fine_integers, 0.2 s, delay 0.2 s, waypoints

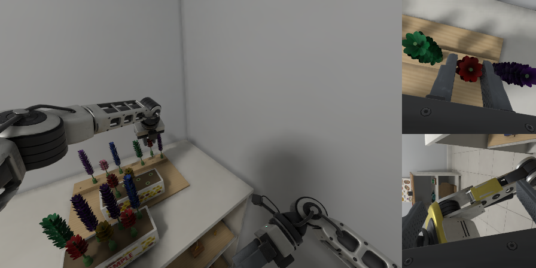R 271 -90 51, -30 85 -43, 50 -24 -83, 110. L 686 224 146, 40 28 -87, 57 -82 0, 29. Base. Camera 132 -2 456, 90 -2 -44, -3 -100 0
27071,-8965,5128,-18786,-7292,-353,11000,68622,22414,14552,-27690,-8716,-7172,2895,0,0,0

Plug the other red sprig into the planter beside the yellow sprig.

27117,-8987,5194,-18783,-7320,-364,11000,61676,19581,17280,-27790,-8801,-7176,6,2,45,7
